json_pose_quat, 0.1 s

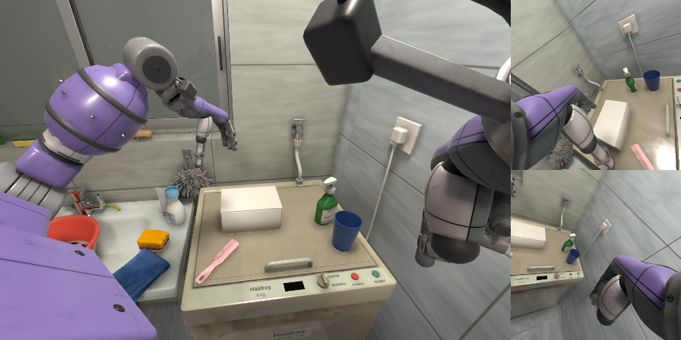R 300 15 1277, -1 -4 -100, 100 1 -1, 0, tips 21 45 81, 17 48 124, 6 44 74, -10 40 67. L 422 411 1218, 2 -3 -100, -100 -2 -1, 95, tips 15 8 124, 21 -101 125, 4 -102 125, -13 -102 122. Camera 108 55 1431, 69 54 -49, 61 -79 0
{"right": {"position": [0.300, 0.015, 1.277], "rotation": [0.010, 0.703, 0.711, -0.017], "gripper": 0.000, "thumb": [0.021, 0.045, 0.081], "index": [0.017, 0.048, 0.124], "middle": [0.006, 0.044, 0.074], "ring": [-0.010, 0.040, 0.067]}, "left": {"position": [0.422, 0.411, 1.218], "rotation": [0.006, 0.714, -0.700, 0.016], "gripper": 0.095, "thumb": [0.015, 0.008, 0.124], "index": [0.021, -0.101, 0.125], "middle": [0.004, -0.102, 0.125], "ring": [-0.013, -0.102, 0.122]}}

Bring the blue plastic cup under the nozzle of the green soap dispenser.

{"right": {"position": [0.331, 0.049, 1.272], "rotation": [0.037, 0.676, 0.734, -0.052], "thumb": [0.022, 0.045, 0.081], "index": [0.017, 0.047, 0.125], "middle": [0.006, 0.043, 0.075], "ring": [-0.010, 0.040, 0.066]}, "left": {"position": [0.437, 0.396, 1.195], "rotation": [0.020, 0.731, -0.679, 0.064], "gripper": 0.089, "thumb": [0.015, 0.005, 0.125], "index": [0.021, -0.099, 0.125], "middle": [0.004, -0.101, 0.125]}}
